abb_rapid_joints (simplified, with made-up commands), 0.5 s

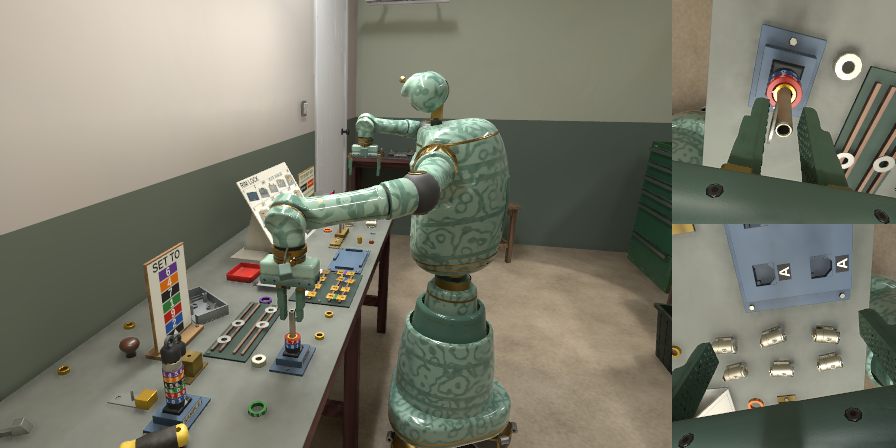R joints 132 82 -111 119 -122 118 -99, 399 -399 198, 1 0 -100, -100 -10 -1, 110. L joints 59 91 -54 60 126 -103 93, 345 722 113, 0 -1 -100, 100 2 0, 24. Torso joints 265. Base. Camera 68 1474 558, 23 -93 -30, -97 -24 0
T_ROB_R: MoveAbsJ [131.9,82.2,-111.4,119.4,-121.8,118.2,-98.6], v10, fine, tool0;
T_ROB_R: g_MoveTo 110.0;
T_ROB_L: MoveAbsJ [58.8,90.8,-53.9,60.4,126.1,-103.4,92.9], v10, fine, tool0;
T_ROB_L: g_MoveTo 23.7;
Set_torso [265.2];
Set_base [0.0,0.0,0.0];

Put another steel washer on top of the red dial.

T_ROB_L: MoveAbsJ [55.2,89.5,-56.9,59.1,125.2,-95.2,88.5], v80, fine, tool0;
